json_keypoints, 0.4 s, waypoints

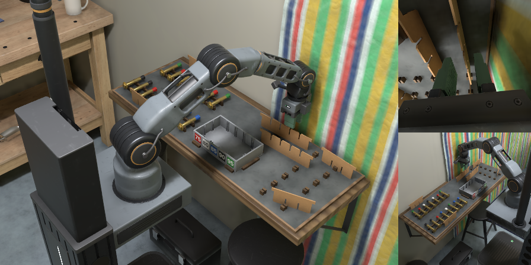R 627 -103 103, -1 0 -100, 99 12 -1, 30. Base. Camera -513 -939 1216, 50 58 -65, 76 -65 1
{"arm": {"points": [627.9, -103.0, 223.5, 602.5, -105.9, 103.6, 651.8, -99.9, 103.3]}, "base": [0.0, 0.0, 0.000]}

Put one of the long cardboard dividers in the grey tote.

{"arm": {"points": [626.1, -90.4, 226.6, 601.0, -93.5, 106.7, 650.2, -87.3, 106.5]}}
